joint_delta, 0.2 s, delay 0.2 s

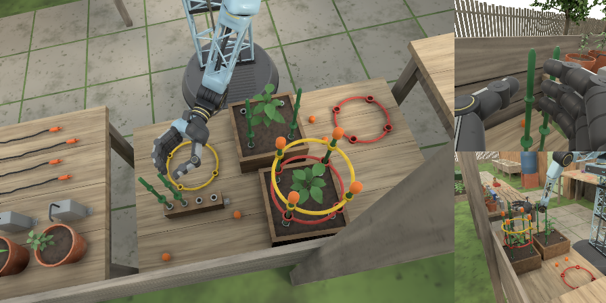R joints -16 86 -22 93 -138 73 -75, 884 -172 343, 87 -50 0, -50 -87 0, 29, tips 0 -27 176, 30 25 178, 0 25 178, -30 25 178. Torso joints 751. Base. Camera 1237 57 1158, -43 -6 -90, 8 99 -11

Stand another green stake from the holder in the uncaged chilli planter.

R519503496464486476486490t500505500i500495500m500496500r500494500 T498 B500500500
